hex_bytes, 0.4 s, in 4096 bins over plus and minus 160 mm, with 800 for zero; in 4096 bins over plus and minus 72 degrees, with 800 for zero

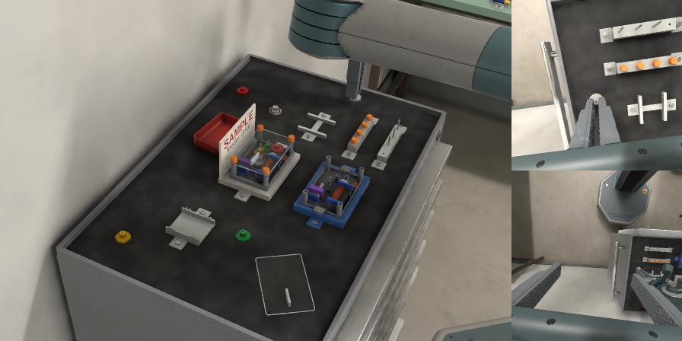R 431 442 1355, 0 100 0, -53 0 -85, 128. L 225 821 1200, 0 100 0, -45 0 -89, 8. Base. Camera 858, 2 66 75, 100 -3 0

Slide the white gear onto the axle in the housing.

8017FB8008008008000008B9B845D4800800800F4C800800800
